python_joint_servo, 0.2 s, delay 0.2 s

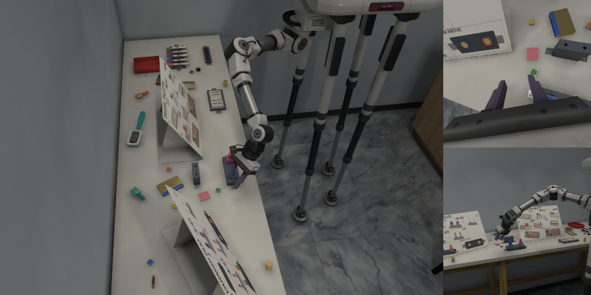R joints -31 106 -117 82 -108 62 92, 582 601 97, 50 28 -82, 50 -87 0, 45. Torso joints 651. Base. Camera 722 1496 1271, -7 -67 -74, -100 9 1
arm.servo_j([-0.539, 1.846, -2.049, 1.438, -1.879, 1.090, 1.611])
arm.gripper.move(0.045)
torso.move(0.651)
base.move(0.000, 0.000, 0.000)

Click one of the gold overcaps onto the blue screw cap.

arm.servo_j([-0.541, 1.846, -2.049, 1.437, -1.879, 1.091, 1.611])
base.move(-0.030, 0.062, 0.001)
